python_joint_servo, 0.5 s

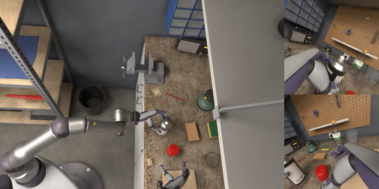R joints 27 8 101 61 17 -28, 532 -430 1044, 58 53 -62, 70 -71 5, 100, tips 16 -7 137, 28 110 138, 5 110 138, -17 110 134. L joints -36 59 71 -19 -14 66, 670 -258 1047, 11 -90 -43, -98 -3 -19, 60, tips 16 -14 137, 26 -92 138, 6 -89 138, -15 -83 133. Camera 237 -304 2274, 37 19 -91, 64 -76 10
right.servo_j([0.464, 0.132, 1.761, 1.073, 0.293, -0.486])
right.gripper.move(0.100)
right.move_thumb(0.016, -0.007, 0.137)
right.move_index(0.028, 0.110, 0.138)
right.move_middle(0.005, 0.110, 0.138)
right.move_ring(-0.017, 0.110, 0.134)
left.servo_j([-0.622, 1.030, 1.243, -0.334, -0.244, 1.151])
left.gripper.move(0.060)
left.move_thumb(0.016, -0.014, 0.137)
left.move_index(0.026, -0.092, 0.138)
left.move_middle(0.006, -0.089, 0.138)
left.move_ring(-0.015, -0.083, 0.133)

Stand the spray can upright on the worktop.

right.servo_j([0.474, 0.066, 1.792, 1.011, 0.319, -0.429])
right.gripper.move(0.099)
right.move_thumb(0.016, -0.006, 0.137)
right.move_index(0.028, 0.109, 0.139)
right.move_ring(-0.017, 0.111, 0.134)
left.servo_j([-0.625, 1.035, 1.242, -0.282, -0.247, 1.105])
left.gripper.move(0.045)
left.move_thumb(0.021, -0.054, 0.127)
left.move_index(0.024, -0.066, 0.134)
left.move_middle(0.005, -0.075, 0.134)
left.move_ring(-0.015, -0.081, 0.133)
